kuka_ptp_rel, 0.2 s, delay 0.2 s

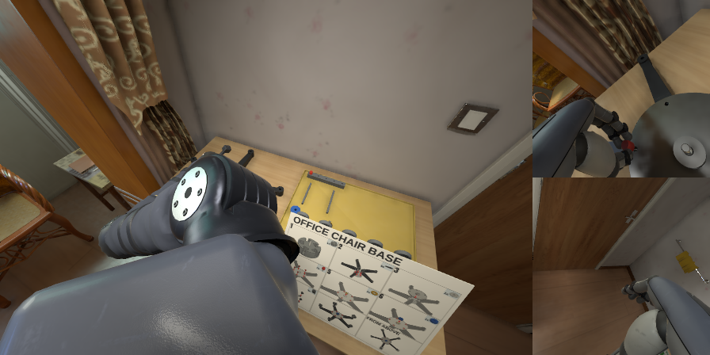R joints -3 124 18 122 101 -55 45, 462 -312 498, 0 0 -100, 100 0 0, 96, tips 15 -12 123, 21 106 124, 4 106 125, -13 107 122, -28 104 102. L joints -50 21 57 101 14 -80 91, 1 680 85, 3 2 -100, 64 -77 0, 6, tips 14 -35 124, 24 -57 126, 6 -55 126, -10 -43 56, -22 -42 51. Torso joints 826. Base. Head 72 48. Camera 75 74 736, 21 64 -74, 95 -32 0

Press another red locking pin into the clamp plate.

R: PTP_REL {A1 -0.09, A2 0.11, A3 0.09, A4 -0.02, A5 0.03, A6 0.03, A7 0.06}
L: PTP_REL {A1 0.28, A2 -0.09, A3 -0.33, A4 -0.44, A5 -0.31, A6 0.39, A7 0.07}
L: GRIP(0.0)
